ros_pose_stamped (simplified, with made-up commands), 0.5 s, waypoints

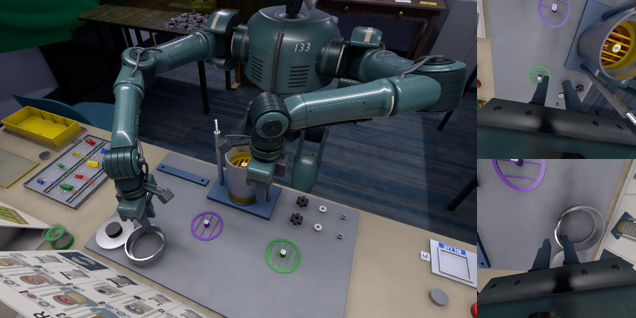R 604 -176 72, 0 0 -100, 95 31 0, 23. L 482 92 185, -1 0 -100, -100 -5 1, 30. Base. Camera 859 208 672, -64 -30 -70, -41 91 -2
right_pose: {position: {x: 0.6036, y: -0.1759, z: 0.0720}, orientation: {x: 0.589, y: 0.808, z: 0.000, w: 0.000}}
right_gripper: {position: 0.0234}
left_pose: {position: {x: 0.4825, y: 0.0923, z: 0.1850}, orientation: {x: 0.726, y: -0.687, z: -0.002, w: 0.005}}
left_gripper: {position: 0.0298}
base: {forward: 0.0000, left: 0.0000, turn_left: 0.000}

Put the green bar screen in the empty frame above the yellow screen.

left_pose: {position: {x: 0.5270, y: 0.1698, z: 0.0546}, orientation: {x: 0.835, y: -0.550, z: 0.001, w: 0.000}}
base: {forward: 0.0000, left: 0.0001, turn_left: 0.000}
